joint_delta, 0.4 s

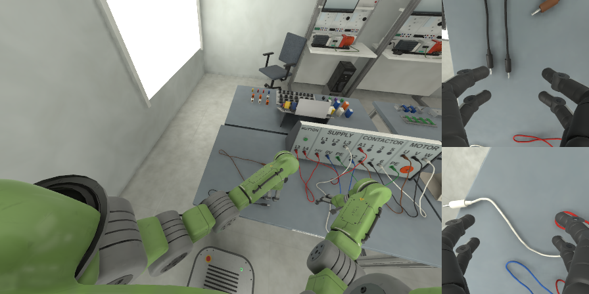R joints 34 -11 63 45 139 119 68, 440 -439 915, 0 -1 -100, 79 61 0, 106, tips 18 -61 147, 18 61 147, -18 62 147, -18 -61 147. L joints -41 20 33 45 42 -122 -90, 477 -145 935, 0 0 -100, 99 11 0, 68, tips 18 42 144, 18 -42 144, -18 -42 144, -18 42 144. Torso joints 820. Base. Head 14 50. Camera 108 17 1662, 62 16 -77, 25 -97 0

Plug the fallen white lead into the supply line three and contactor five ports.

R549450523567463565776473t500510500i500480497m500482498r500518498 L500499504501503495503499i500500500m500500500r500500500 T498 B500500500
